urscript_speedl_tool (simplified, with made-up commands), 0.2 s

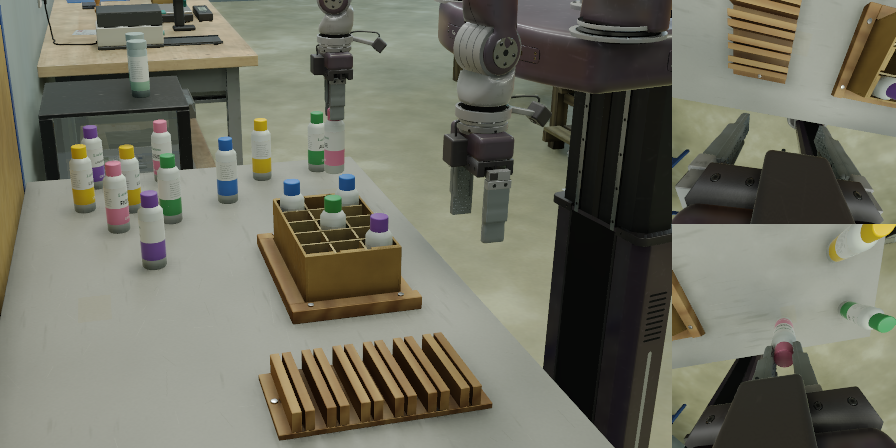R -3 450 1726, 0 100 0, -25 -1 97, 26. L 183 428 1089, 0 100 0, -26 0 97, 94. Base. Camera 625, 0 37 93, 100 0 0

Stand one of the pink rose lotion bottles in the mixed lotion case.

right: speedl(in_tool([0.015, -0.090, -0.206, -0.01, 0.00, 0.00]), a=5)
right: rq_move(255)
left: speedl(in_tool([0.000, 0.000, 0.000, 0.00, 0.00, 0.00]), a=5)
left: rq_move(1)
set_base([0.000, 0.000, 0.00])
